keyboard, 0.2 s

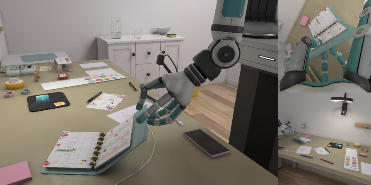R 25 285 603, -74 67 2, 67 74 -2, 34, tips 0 -25 147, 113 -37 129, 14 21 147, -15 20 146, -108 -35 134. Camera 418, 0 35 94, 100 -1 0

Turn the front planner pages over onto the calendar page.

> a15 r6 x2
